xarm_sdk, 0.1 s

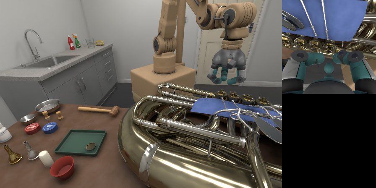R 499 -103 273, 3 -1 -100, -100 -4 -3, 22, tips 0 -22 110, 18 10 110, -18 10 110. Camera 752 -616 511, -76 43 -49, 53 85 -8
arm.set_servo_cartesian([499.1, -102.5, 272.7, -178.4, -0.7, -87.9])
arm.set_gripper_position(142)
arm.move_thumb(0.0, -22.5, 109.6)
arm.move_index(18.1, 10.5, 110.0)
arm.move_middle(-18.1, 10.5, 110.0)

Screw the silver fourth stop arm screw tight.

arm.set_servo_cartesian([482.0, -98.8, 308.1, -171.4, -3.4, -83.4])
arm.set_gripper_position(197)
arm.move_thumb(0.0, -25.4, 109.7)
arm.move_index(22.6, 13.2, 110.1)
arm.move_middle(-22.5, 12.4, 110.0)
